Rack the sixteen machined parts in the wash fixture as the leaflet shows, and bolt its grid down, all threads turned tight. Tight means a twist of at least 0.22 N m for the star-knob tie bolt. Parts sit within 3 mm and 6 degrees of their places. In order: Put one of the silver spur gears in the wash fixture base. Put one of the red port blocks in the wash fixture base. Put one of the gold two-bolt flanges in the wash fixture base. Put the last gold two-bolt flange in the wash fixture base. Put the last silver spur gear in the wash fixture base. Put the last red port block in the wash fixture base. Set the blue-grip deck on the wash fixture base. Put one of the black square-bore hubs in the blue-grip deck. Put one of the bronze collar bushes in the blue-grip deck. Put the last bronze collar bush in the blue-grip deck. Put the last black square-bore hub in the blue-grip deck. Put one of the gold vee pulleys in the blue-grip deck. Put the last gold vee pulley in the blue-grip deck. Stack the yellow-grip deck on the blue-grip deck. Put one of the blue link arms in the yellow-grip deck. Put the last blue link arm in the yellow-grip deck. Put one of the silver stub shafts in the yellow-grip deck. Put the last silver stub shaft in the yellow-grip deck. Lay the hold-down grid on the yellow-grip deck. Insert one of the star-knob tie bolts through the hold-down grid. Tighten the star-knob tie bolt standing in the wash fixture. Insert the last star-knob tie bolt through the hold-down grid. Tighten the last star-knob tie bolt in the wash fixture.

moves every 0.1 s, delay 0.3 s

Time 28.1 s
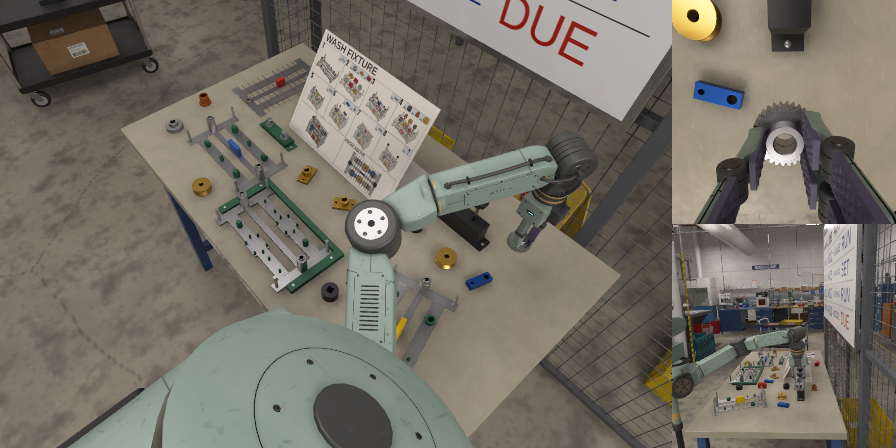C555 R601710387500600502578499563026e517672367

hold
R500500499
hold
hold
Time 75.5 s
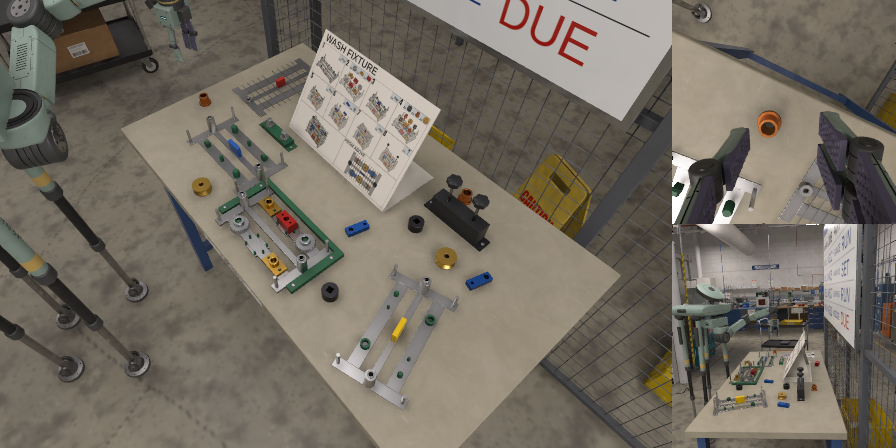C555 R389702552500600500543500590052e304667532

B501545472
B501545473
B500545473
B500544473
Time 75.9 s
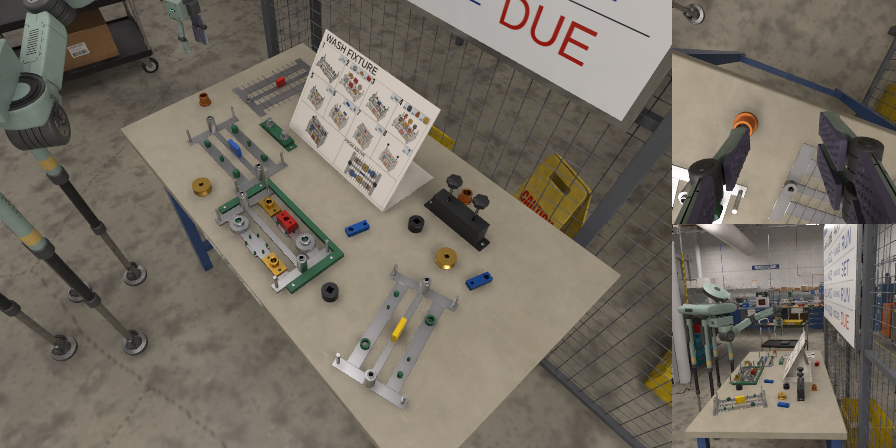C555 R394702561500600500551500586052e308667548

B501544473
B501544473
B501542474
B501541475
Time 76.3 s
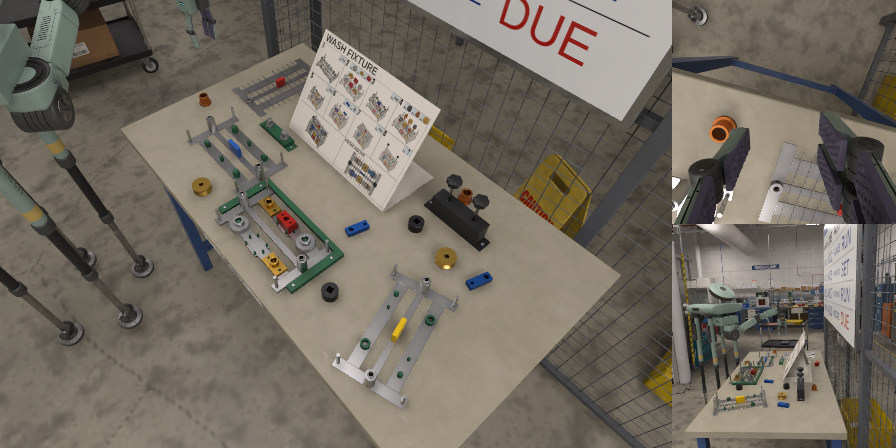C555 R399702569500600500558500582052e313667564

B501541476
B500541476
B500538477
B501537477
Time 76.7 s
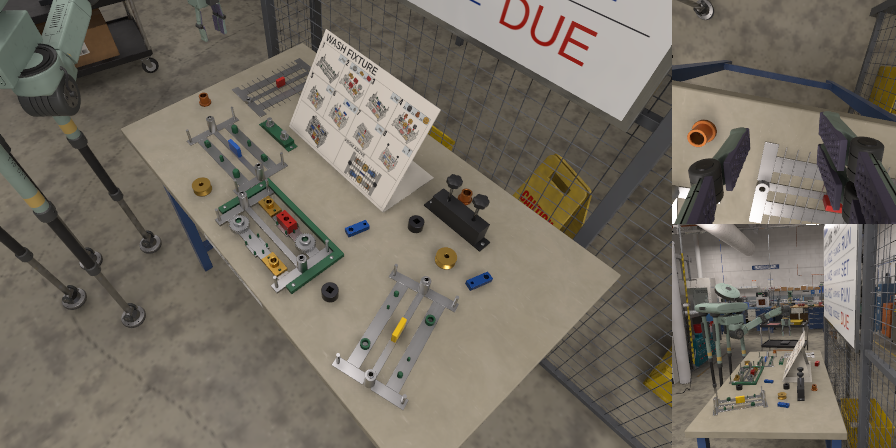C555 R406702576500600501564500577052e319667578

B501537477
B500536478
B500534480
B500533480
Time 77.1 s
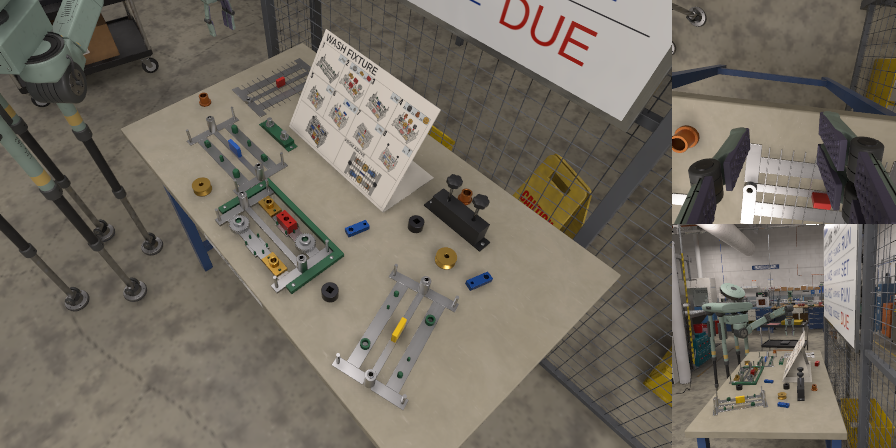C555 R411702582500600501569500572052e325667591

B501531481
B501529482
B500528483
B500526484
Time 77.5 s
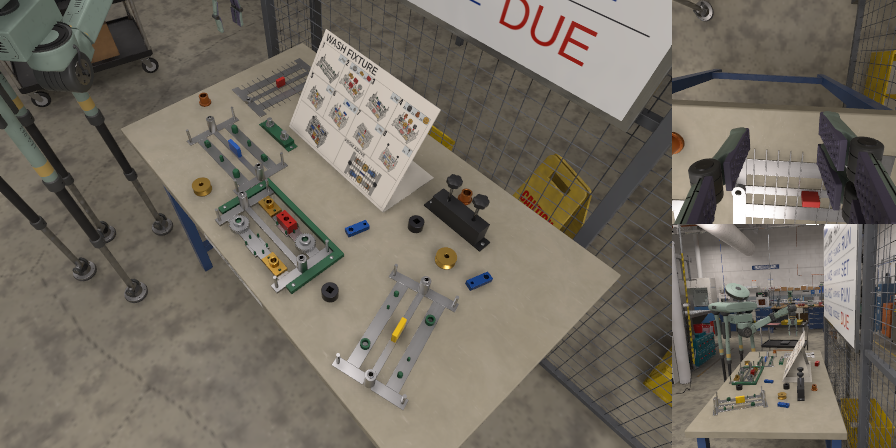C555 R417702587500600500574500567052e331667602

B500524486
B500522487
B500521487
B500519488
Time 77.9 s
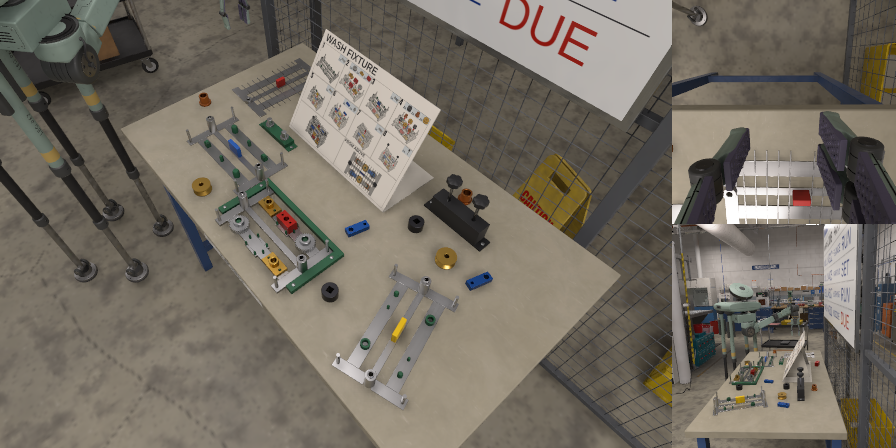C555 R421702591500600500577500563052e337667610

B500518489
B500516491
B500513492
B500511493
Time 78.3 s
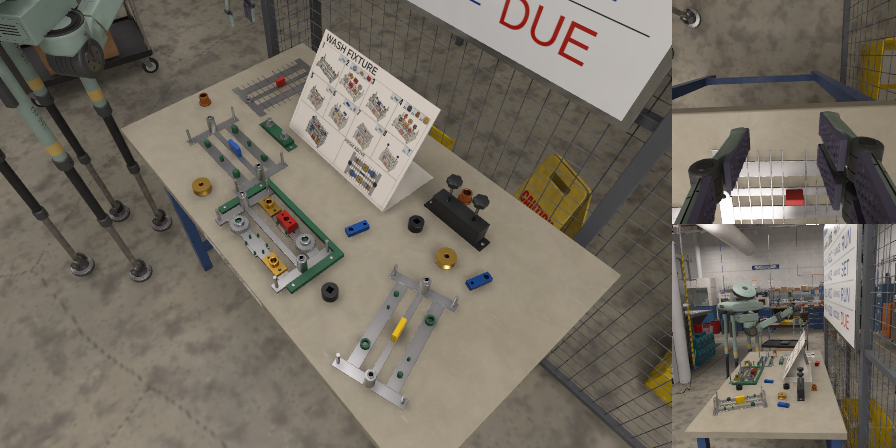C555 R425702594500600500580500561052e341667616

B500509495
B500507496
B500505497
hold
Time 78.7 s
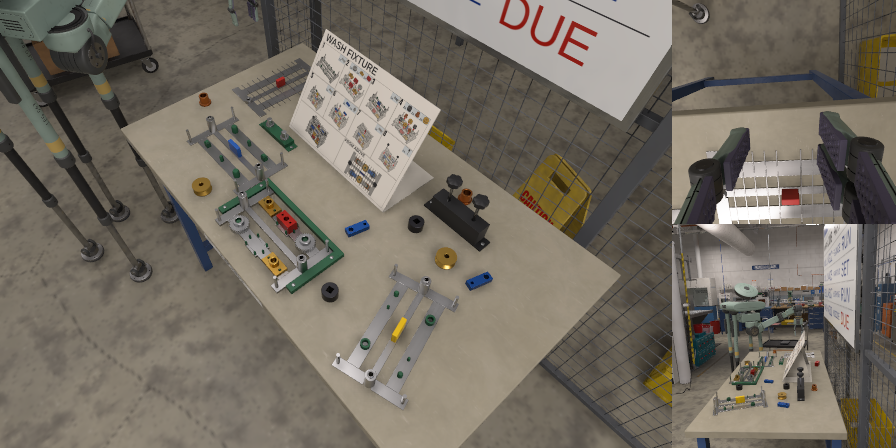C555 R427702595500600500581500559052e344667620

B500501499
B501503497
B502508493
B504512489
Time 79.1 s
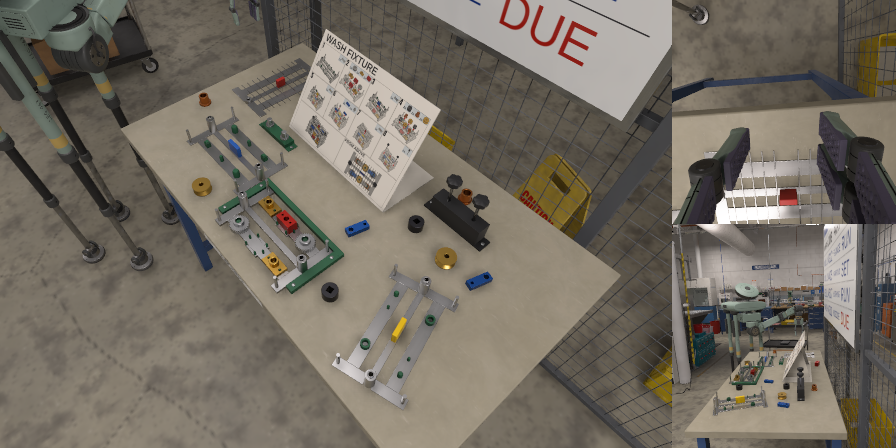C555 R428702596500600500581500558052e345667621

B506517484
B507521480
B508525477
B510528474
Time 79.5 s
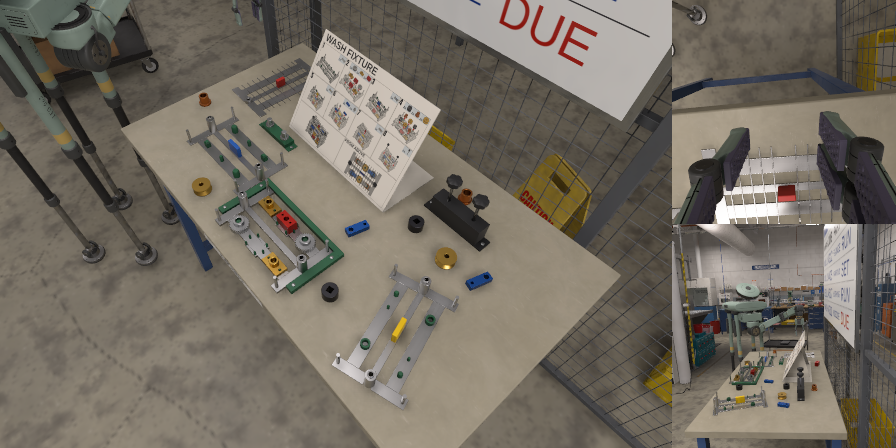C555 R431702595500600500583500556052e348667622

B511532470
B512535467
B513537466
B514539463
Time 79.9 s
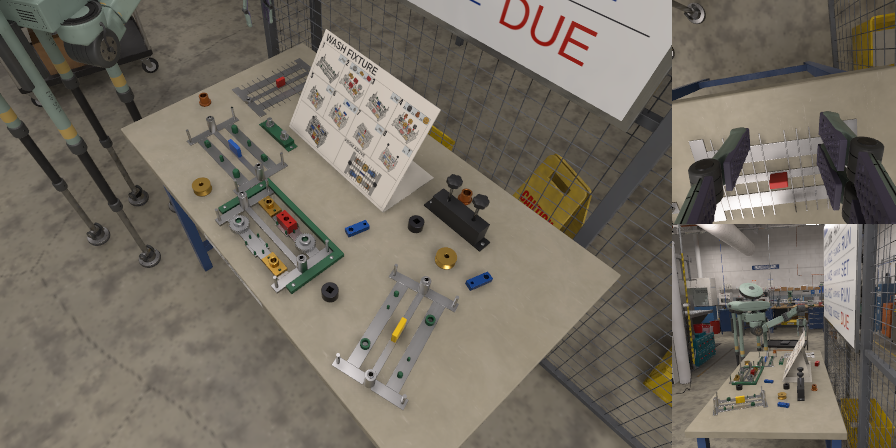C555 R440702592500600500587500550052e359667626

B514540462
B514540462
B515541460
B515542460
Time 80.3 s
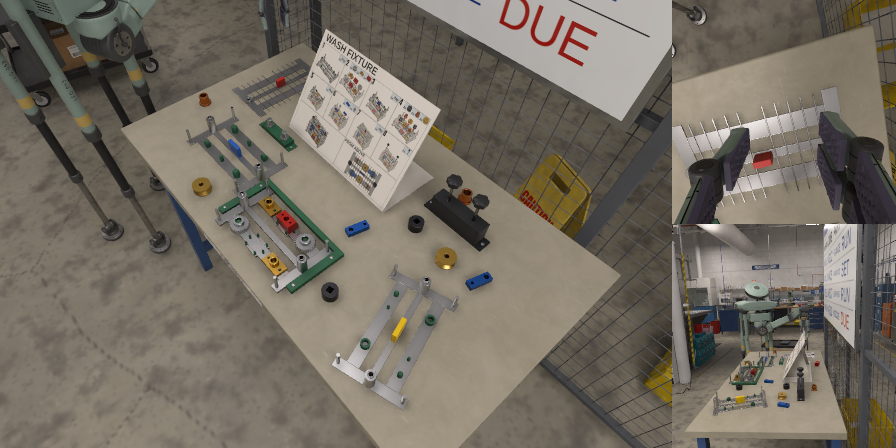C555 R453702587500600500592500540052e376667629

B514541461
B514541462
B514539463
B514538464
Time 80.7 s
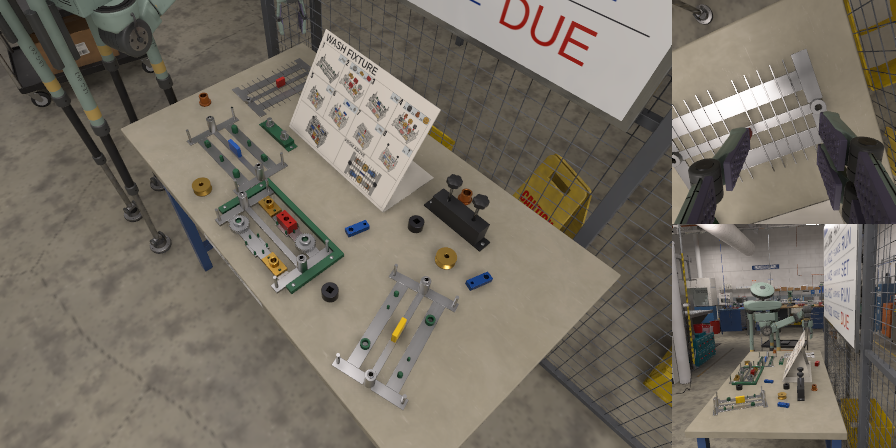C555 R467702580500600500596500528052e395667631

B512535467
B511532470
B510529473
B509526475
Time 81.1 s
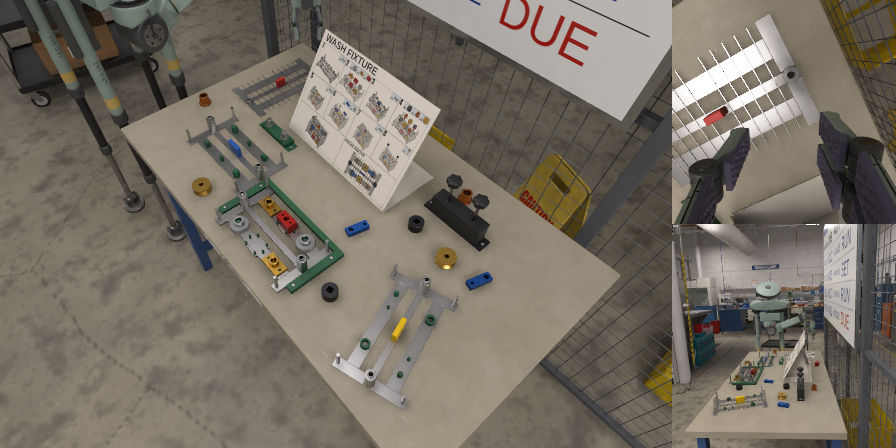C555 R479702572500600500599500517052e414667631

B507522479
B505517484
B504513488
B503509491
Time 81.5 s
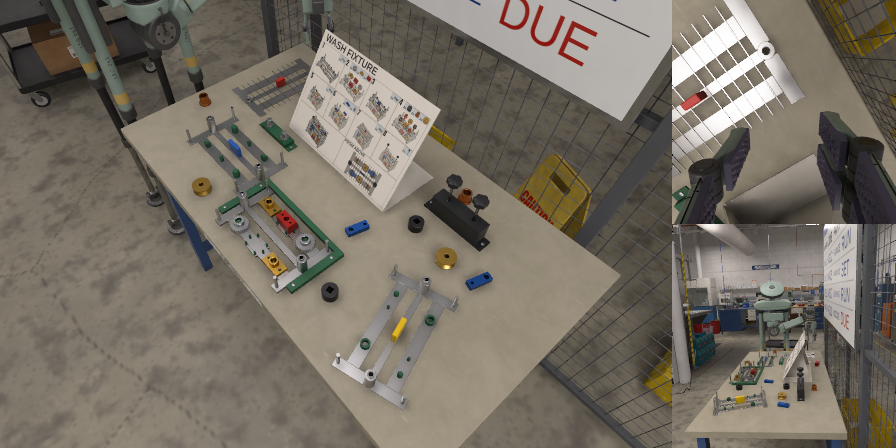C555 R487702565500600500600500509052e428667629

B502505496
hold
hold
hold
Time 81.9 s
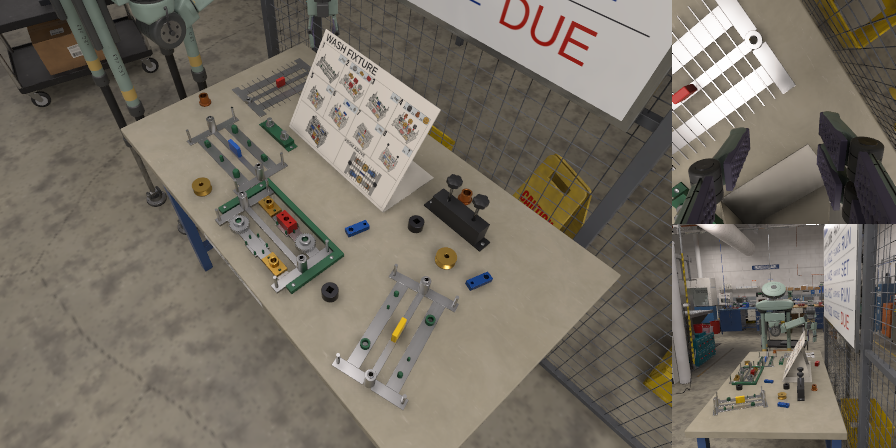C555 R490702562500600500600500505052e434667628

hold
R513504489500498500500
R527507478500496500500
R539511468500493500500e527503461
R545513463500490500500e528502452
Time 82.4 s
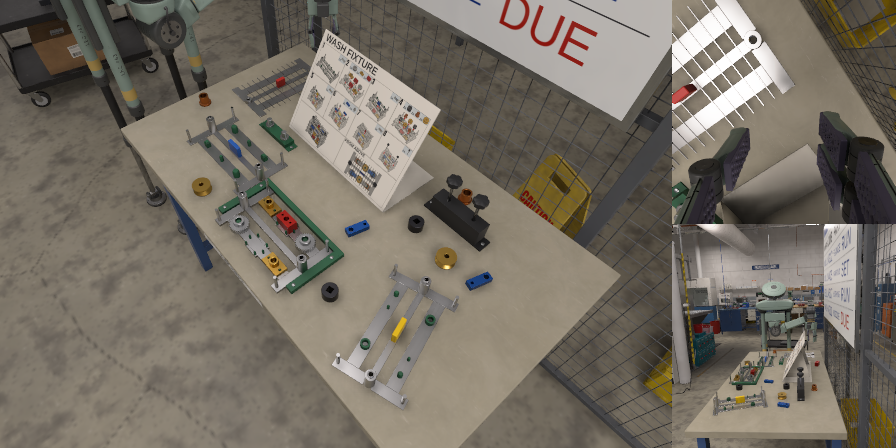C555 R490702562500600500600500506052e434667628

R549514460500489499500e528504444
R548517460500489499500e524506441
R544525464500489498500
R536532470500491498500
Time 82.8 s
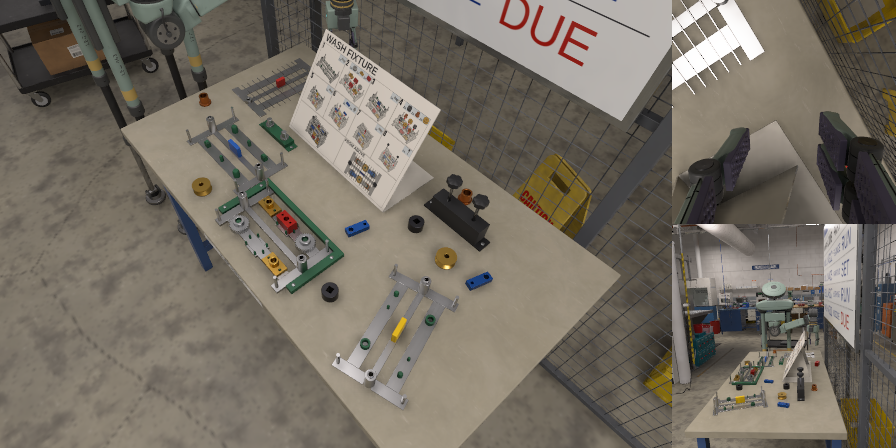C555 R506706549499600500599501516052e446669611

R522534482500494498500
R510531493500496498500
R504519499
R501506500
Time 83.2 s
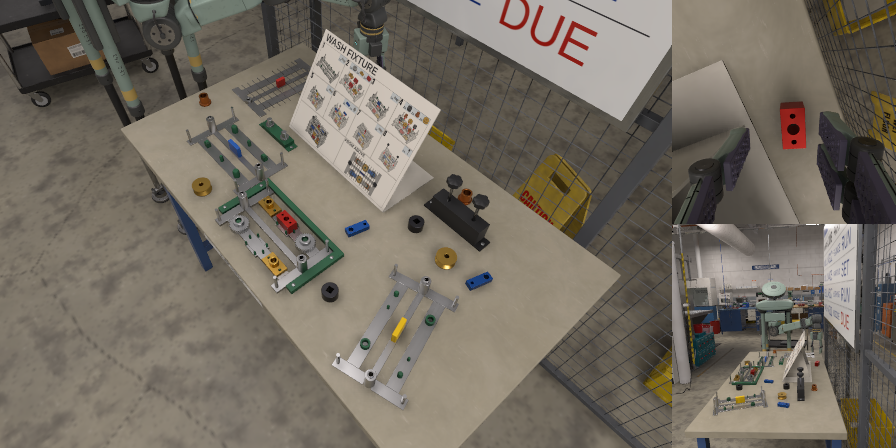C555 R525717534499600500595501531052e455674587

hold
hold
R499510499500499500492
R498520497500497500500e501508504
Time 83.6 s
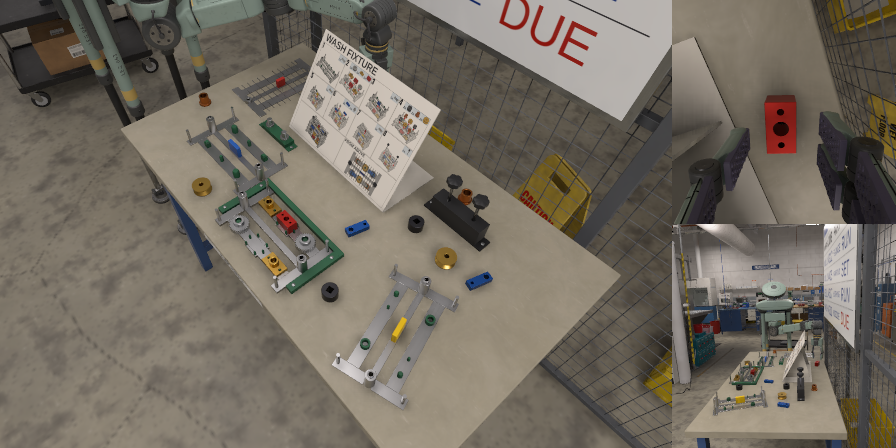C555 R527725532500600500594500534052e456679585

R499523498e501508504
R500519499e500508504
R500510500e500505502
R500504500e500501501
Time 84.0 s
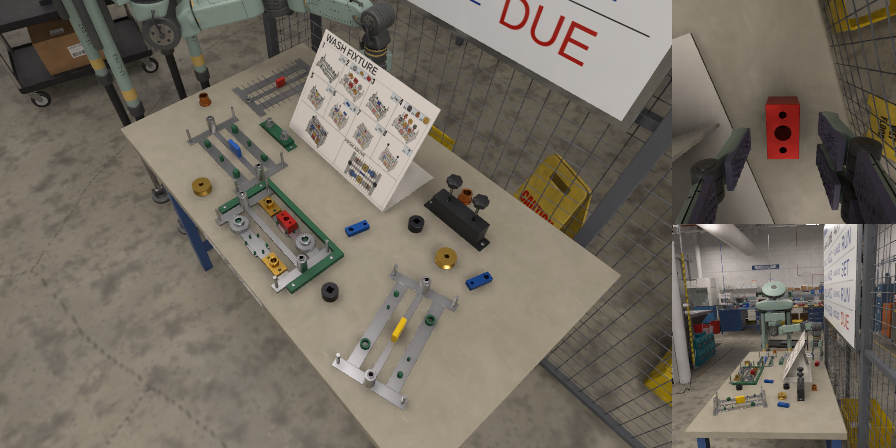C555 R527730531500600500593500536048e456681586

hold
hold
R500500500500500500474
hold
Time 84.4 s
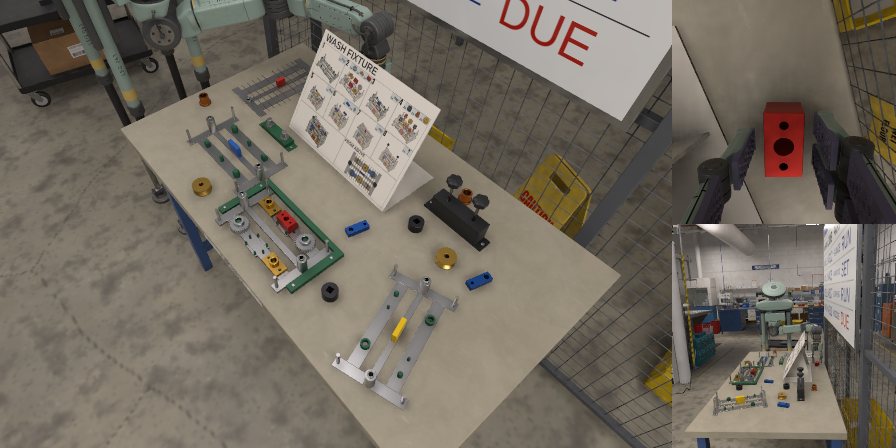C555 R527735531500600500593500537044e456683587

hold
hold
hold
hold
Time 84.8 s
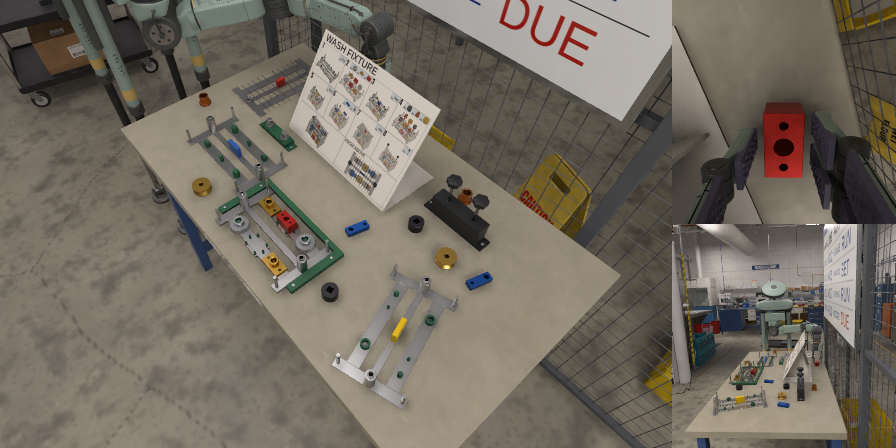C555 R527735531500600500593500537037e456683587

hold
hold
R500498500
R500487500
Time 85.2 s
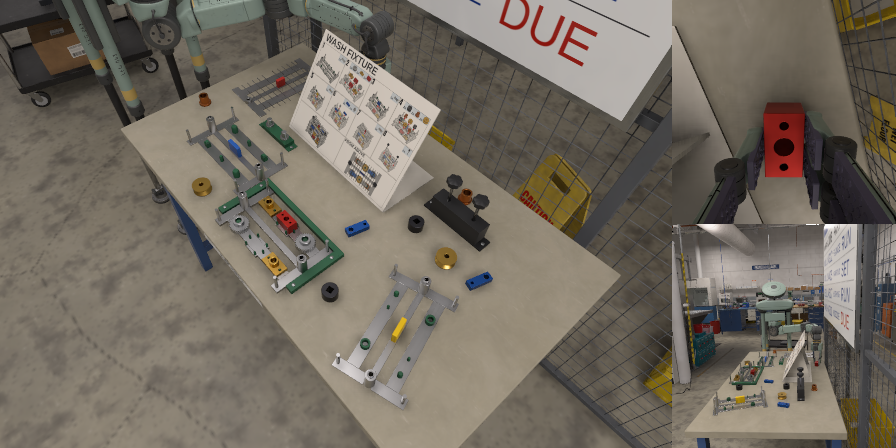C555 R527735531500600500593500537028e456683587

R500474500
R499463500
R500457500
R500463500
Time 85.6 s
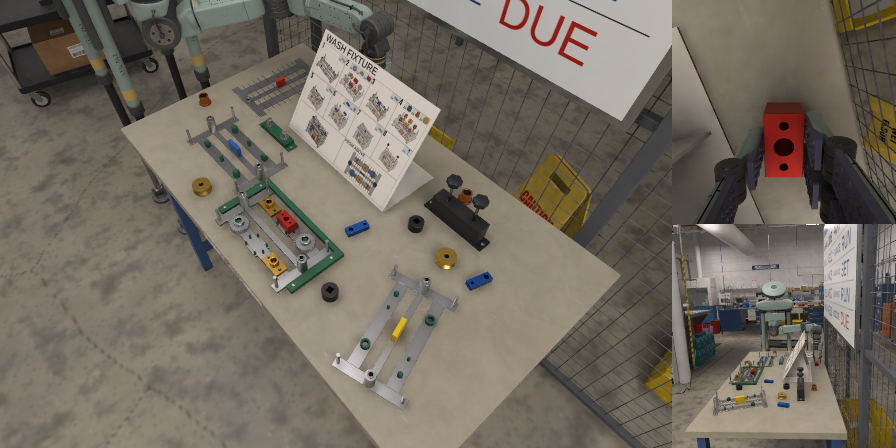C555 R527733531500600500593500537028e456682587

R500473500e497484490
R500486500
R500494500
hold
